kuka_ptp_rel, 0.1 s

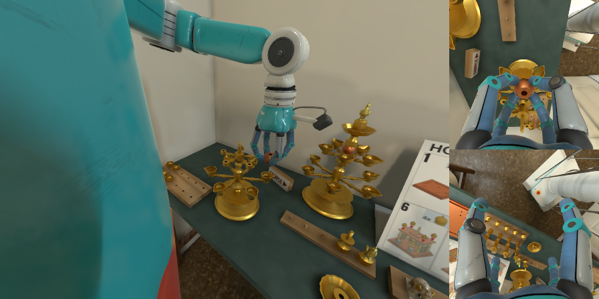R joints 64 47 -70 137 75 -94 6, 276 -150 251, 0 0 -100, -8 100 0, 126, tips 0 -73 123, 72 0 123, 0 72 123, -72 0 123. L joints 61 72 -72 122 80 -77 126, 375 297 231, 1 0 -100, -45 -89 0, 23, tips 0 19 122, 19 0 122, 0 -18 123, -18 0 123. Torso joints 559. Base. Head 60 28. Camera 122 79 421, 44 76 -47, 87 -50 0

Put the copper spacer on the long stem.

R: PTP_REL {A1 -0.01, A2 0.03, A3 0.00, A4 -0.02, A5 0.00, A6 0.02, A7 -0.05}
L: PTP_REL {A1 -0.46, A2 4.42, A3 1.09, A4 1.09, A5 2.20, A6 0.49, A7 -3.17}
L: GRIP(8.6)
